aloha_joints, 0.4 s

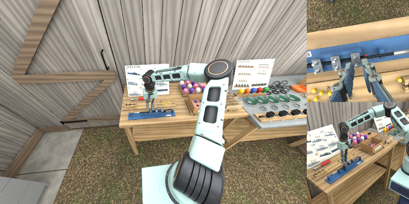R joints 35 65 70 100 -67 67 51, 531 90 104, 1 1 -100, -9 100 1, 19. Torso joints 439. Base. Camera -1 126 725, 68 -8 -73, -12 -99 0
[0.618, 1.131, 1.217, 1.752, -1.168, 1.167, 0.882, 0.14, 0.439, 0.000, 0.000, 0.000]

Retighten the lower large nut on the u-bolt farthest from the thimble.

[0.611, 1.210, 1.236, 1.710, -1.238, 1.203, 0.441, 0.14, 0.440, 0.000, 0.000, 0.000]
